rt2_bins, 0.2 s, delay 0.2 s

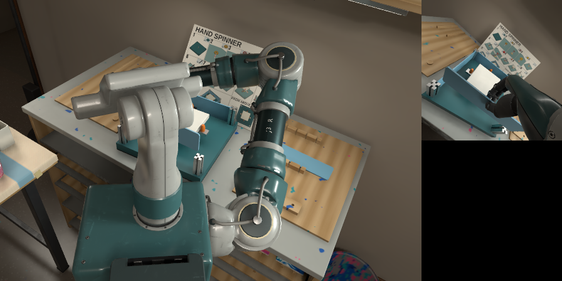R 510 -9 1049, 5 -2 -100, 86 -51 6, 0, tips 15 40 125, 23 55 125, 7 53 125, -10 43 56, -22 42 51. Base. Camera -275 -7 1708, 71 -14 -68, -11 -99 9

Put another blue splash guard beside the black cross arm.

0 128 127 128 129 126 127 255 128 128 128 128 128 128 128 128 128 128 128 128 128 128 128 128 128 128
